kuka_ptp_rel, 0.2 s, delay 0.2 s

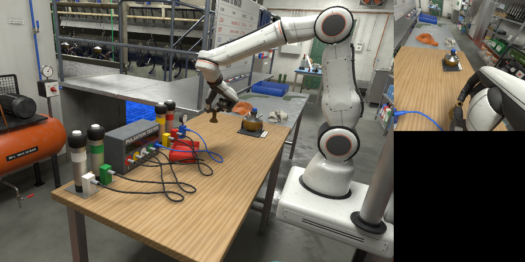R joints -3 9 108 -68 92 119, 557 -141 196, 28 -17 -94, -54 -84 -1, 4, tips 25 47 154, 26 81 156, 9 64 89, -14 60 80, -31 60 72. Torso joints 503. Base. Camera 132 935 531, 40 -85 -35, -89 -45 8

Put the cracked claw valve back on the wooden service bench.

PTP_REL {A1 -7.02, A2 0.93, A3 -1.09, A4 -0.18, A5 3.34, A6 1.86}
GRIP(0.0)
